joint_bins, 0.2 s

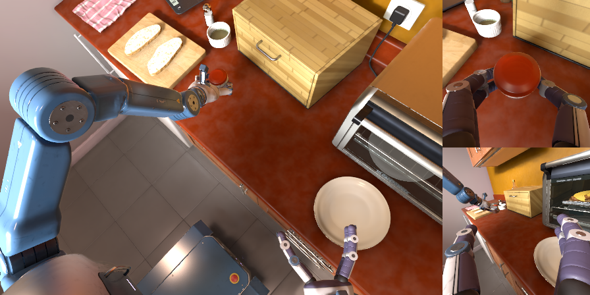R joints 149 65 130 85 -37 -84, 528 -179 189, 66 75 -6, 75 -66 -10, 126, tips 0 -75 146, 12 74 147, -12 74 147. L joints 130 7 99 -141 -24 -119, 713 329 77, 71 28 -65, 37 -93 0, 56, tips 0 37 145, 12 -36 147, -12 -35 147. Torso joints 763. Camera 431 -123 830, 15 35 -92, 69 -71 -15

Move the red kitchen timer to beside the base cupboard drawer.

128 127 128 129 127 128 255 128 128 128 128 128 128 128 128 128 139 143 153 123 108 133 83 128 128 128 128 128 128 128 128 128 128
